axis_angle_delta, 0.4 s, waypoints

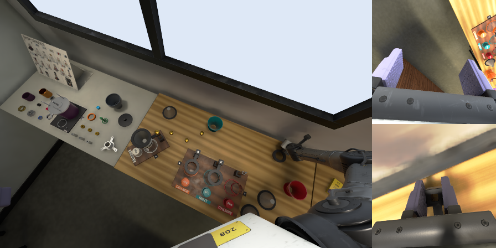R 191 -707 47, 30 -49 -82, -85 -53 1, 26. L 313 411 622, 0 0 -100, 0 -100 0, 94. Base. Head -20 69. Camera 212 -19 962, 34 -12 -93, -34 -94 0

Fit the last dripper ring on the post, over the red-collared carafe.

right position: -0.5 3.0 7.1; rotation: 0.04 -0.72 0.70 0.6; gripper: 0.1
left position: 0.0 0.0 -0.1
base: 0.0 0.0 0.0
head: 0.1 0.0
